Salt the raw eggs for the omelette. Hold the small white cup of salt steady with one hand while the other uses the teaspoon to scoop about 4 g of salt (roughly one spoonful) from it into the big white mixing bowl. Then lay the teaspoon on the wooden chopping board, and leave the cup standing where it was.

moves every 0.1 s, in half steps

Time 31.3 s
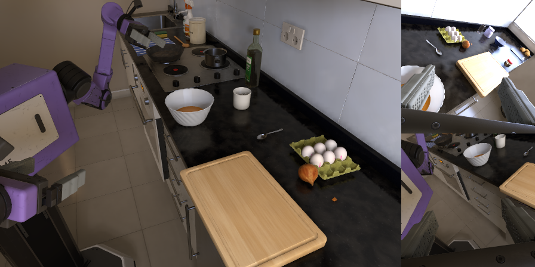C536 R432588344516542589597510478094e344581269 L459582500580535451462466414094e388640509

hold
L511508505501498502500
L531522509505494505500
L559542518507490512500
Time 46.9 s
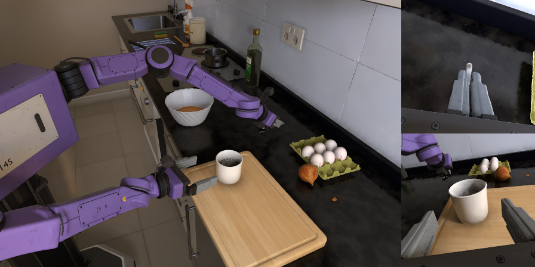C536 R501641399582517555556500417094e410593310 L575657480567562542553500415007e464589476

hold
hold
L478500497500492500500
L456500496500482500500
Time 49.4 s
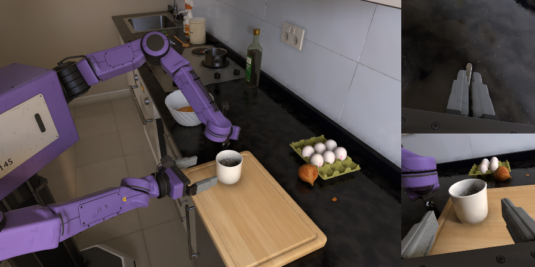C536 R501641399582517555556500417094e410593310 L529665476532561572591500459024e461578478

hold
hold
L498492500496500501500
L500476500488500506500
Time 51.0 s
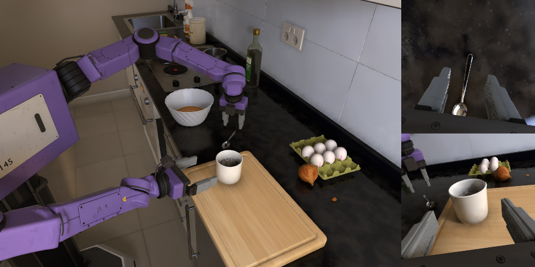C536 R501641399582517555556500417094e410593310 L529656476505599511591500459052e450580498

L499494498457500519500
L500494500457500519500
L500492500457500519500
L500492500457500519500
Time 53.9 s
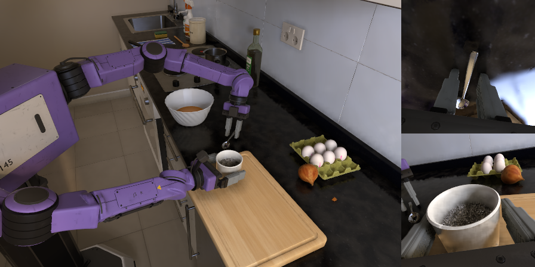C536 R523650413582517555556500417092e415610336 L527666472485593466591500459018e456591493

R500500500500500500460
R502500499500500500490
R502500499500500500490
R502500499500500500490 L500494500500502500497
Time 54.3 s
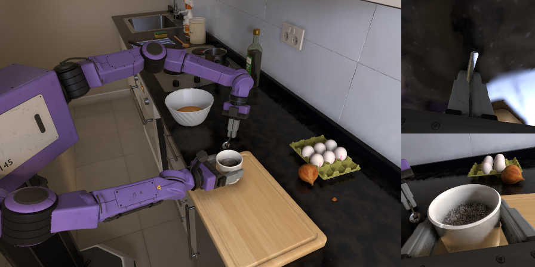C536 R523650413582517555556500417082e415610336 L527666472485593466591500459007e456591493

L500480500
L500460500
L500446498
L500446500
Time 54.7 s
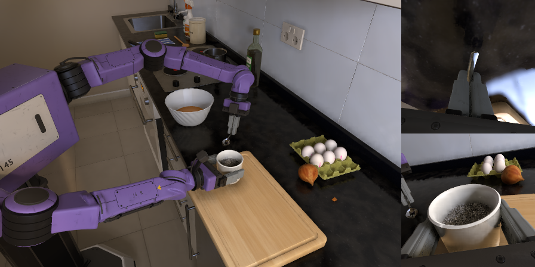C536 R523650413582517555556500417082e415610336 L528660472484593466591500458007e455588494

L500456498
L500474500
hold
hold
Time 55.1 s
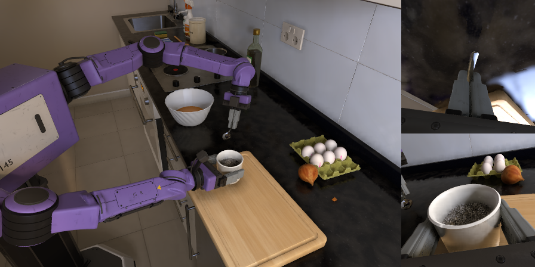C536 R523650413582517555556500417082e415610336 L528655472484593466591500458007e454587495

hold
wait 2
L494482488504492499500
L489464475510484500500
L483440459520476501500
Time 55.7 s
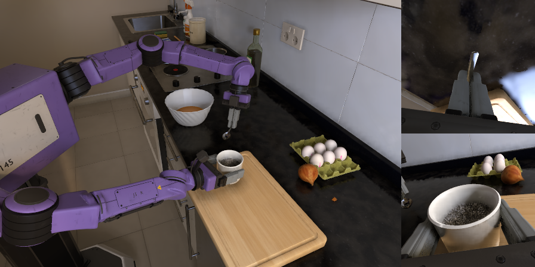C536 R523650413582517555556500417081e415610336 L527653470486594468592501462007e453585497

L479428450526470502500
L476420443529466500500
L474424443529464500500
L474430443528464502500
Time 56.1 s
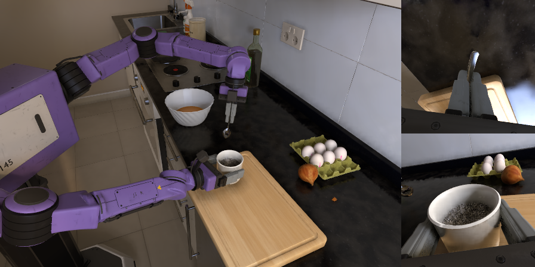C536 R523650413582517555556500417081e415610336 L523640461491598481598506481007e449579499

L474434443528464502500
L475440441528464502500
L473444440528464502500
L472448442528464502500
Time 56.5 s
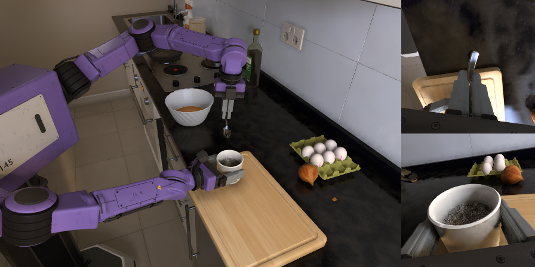C536 R523650413582517555556500417081e415610336 L519629451492600497600508505007e450571495

L472452442528464502500
L472458442528464502500
L472464442528464502500
L472470442528466502500
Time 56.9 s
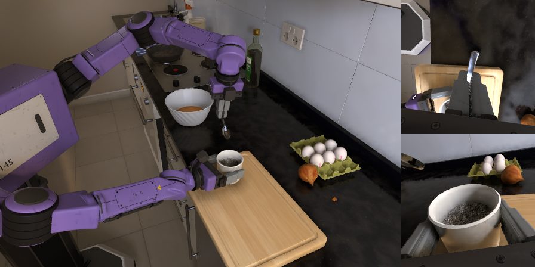C536 R523650413582517555556500417081e415610336 L514621441490599512596506528007e453564485

L474476443530466503500
L478490444532470505500
L486506445533474508500
L497532450533484510500
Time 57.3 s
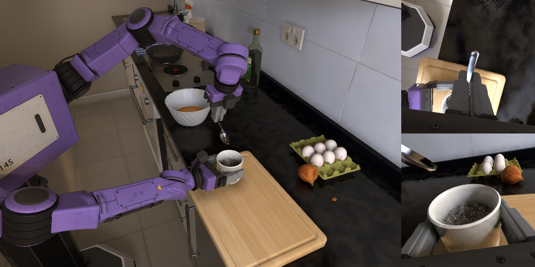C536 R523650413582517555556500417081e415610336 L510619431484595528589501546007e456559471

L510556459530492513500
L516572467525498514500
L517574473520500511500
L514568475509500504500
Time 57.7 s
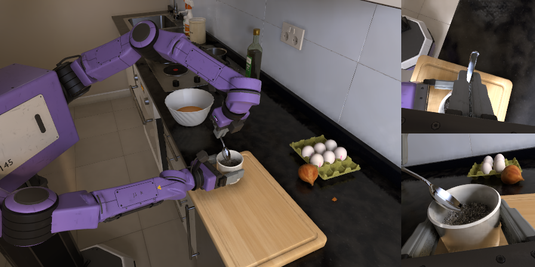C536 R523650413582517555556500417081e415610336 L512630424475587543587500550007e462565452

L514558476497502497500
L513546480484502490500
L509532486475500486500
L504518493467500482500
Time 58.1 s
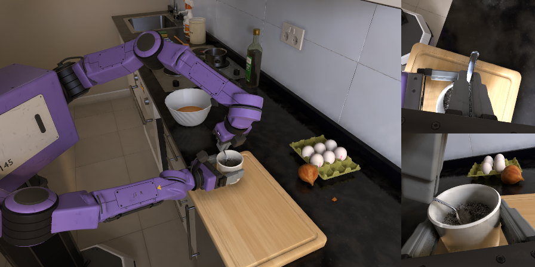C536 R523650413582517555556500417081e415610336 L514639420478590538587500549007e464570453

L500508500465500482500
L496500507464500479500
L495498511466500480500
L493496511466500480500
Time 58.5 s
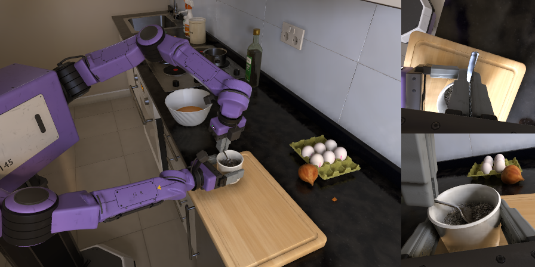C536 R523650413582517555556500417081e415610336 L514640421490598518587500550007e462571470

L493498511465500482500
L494498509465500482500
L494500509465500482500
L494496507467500482500
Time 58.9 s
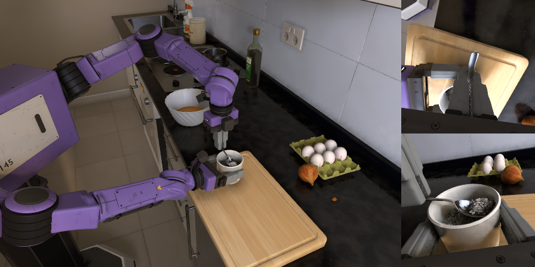C536 R523650413582517555556500417081e415610336 L513639423502600498587500549007e457574486

L494494507467500482500
L497492505465500482500
L497492505465500482500
L497494505471500485500
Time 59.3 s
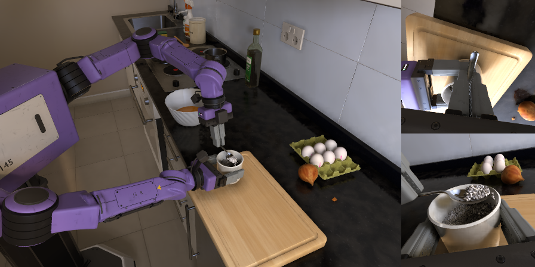C536 R523650413582517555556500417081e415610336 L512638424513596477587500549007e450581499

L497498505478500489500
L497500503487500493500
hold
L500500500
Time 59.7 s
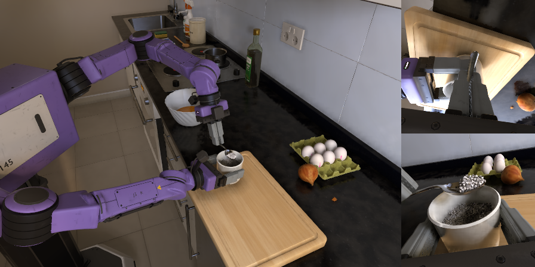C536 R523650413582517555556500417081e415610336 L511638425518593468587500550007e445584505

hold
L500500498500500500500
hold
L500498500
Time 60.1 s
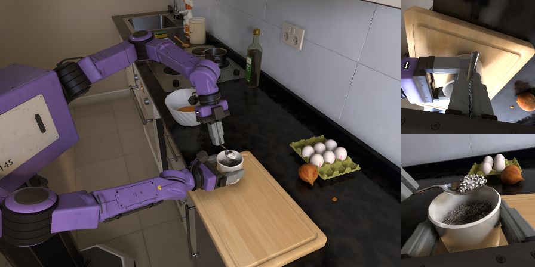C536 R523650413582517555556500417081e415610336 L512638424518593468587500550007e445584505

L497488503495500497500
L495476511491500494500
L488466526487498493500
L481464545485498492500
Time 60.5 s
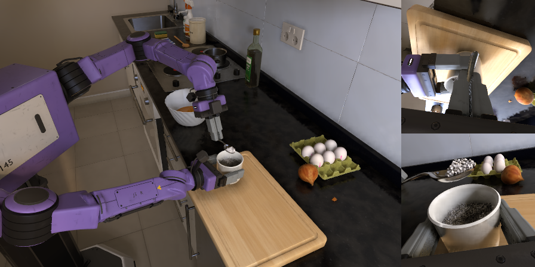C536 R523650413582517555556500417081e415610336 L510634427522590463587500550007e442586508

L472476567489496495500
L466488584495496497500
L462500594500494500500
L459504595502494500500
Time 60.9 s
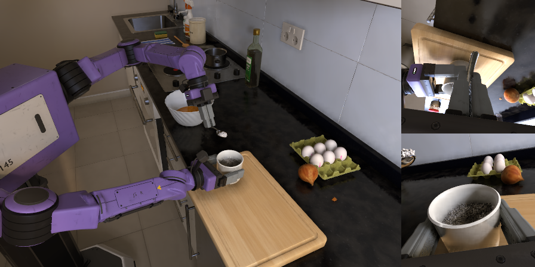C536 R523650413582517555556500417081e415610336 L503632444525588460585500553007e426597519

L459506597503494503500
L459506597503494503500
L461504598503494503500
L459506597501494502500
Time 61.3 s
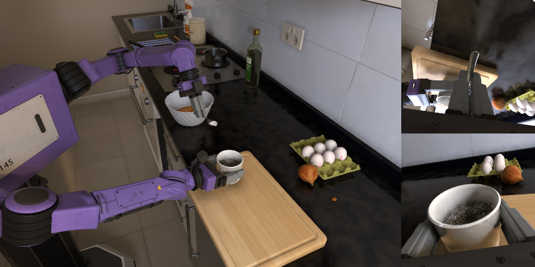C536 R523650413582517555556500417081e415610336 L497632459526589462583500556007e416604522

L460506600501494502500
L458506599501494502500
L459504597503494503500
L459504597503494503500
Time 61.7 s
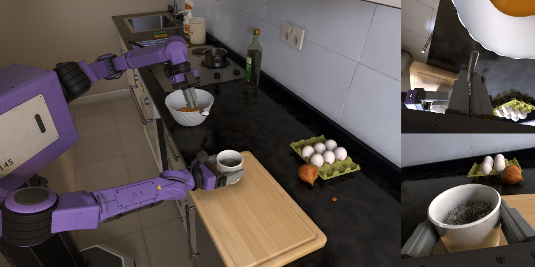C536 R523650413582517555556500417081e415610336 L490633476526589464581500559007e403611524

L461504598503494503500
L461506598501494502500
L459506597501494502500
L458506599501494502500
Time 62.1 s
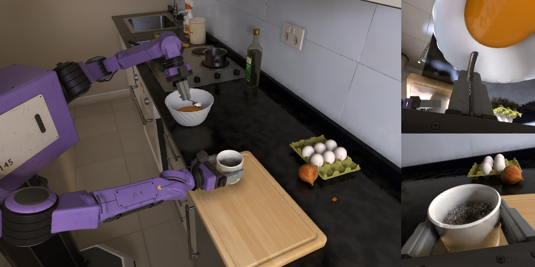C536 R523650413582517555556500417081e415610336 L483634493527590465579500562007e391614523

L458504599504492501500e446494496
L461504598501492502500e451486497
L461506589496490509500
L462508577488486518500
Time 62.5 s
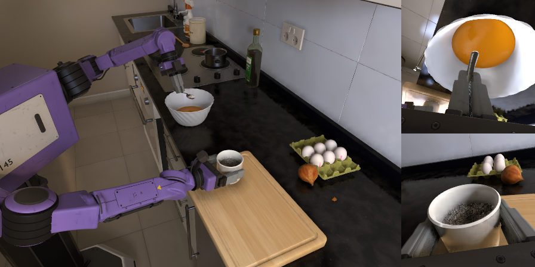C536 R523650413582517555556500417081e415610336 L476635509526590466575503566007e382612523

L468510558482482525500
L474508539477480529500
L480506522474480531500
L483504512474480531500
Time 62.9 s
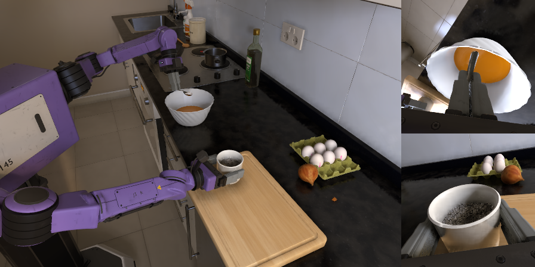C536 R523650413582517555556500417081e415610336 L471636517514588454563528572007e384608524

L487502505474480531500
L487500501474480531500
L490500498472480531500
L491498496472480531500
